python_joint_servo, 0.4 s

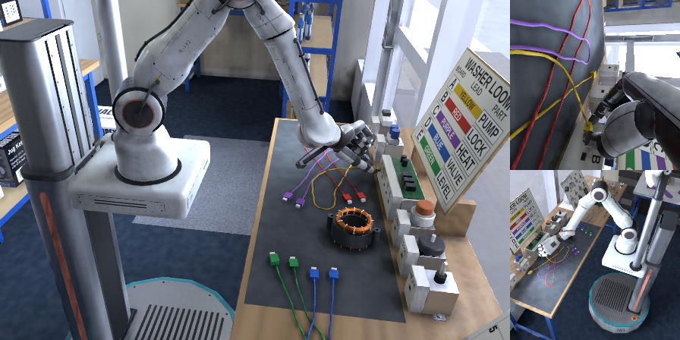R joints -14 34 121 -31 -48 -29, 668 253 902, 77 4 -63, -1 100 4, 4, tips 22 49 176, 23 84 178, 10 64 89, -15 61 79, -31 59 72. Torso joints 573. Base. Camera 434 -894 1555, -9 85 -52, 99 12 3
arm.servo_j([-0.251, 0.588, 2.118, -0.549, -0.840, -0.515])
arm.gripper.move(0.004)
arm.move_thumb(0.022, 0.049, 0.176)
arm.move_index(0.023, 0.084, 0.178)
arm.move_middle(0.010, 0.064, 0.089)
arm.move_ring(-0.015, 0.061, 0.079)
arm.move_little(-0.031, 0.059, 0.072)
torso.move(0.573)
base.move(0.000, 0.000, 0.000)

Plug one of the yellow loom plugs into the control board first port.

arm.servo_j([-0.247, 0.599, 2.094, -0.568, -0.832, -0.501])
arm.gripper.move(0.000)
arm.move_thumb(0.025, 0.072, 0.168)
arm.move_index(0.026, 0.062, 0.170)
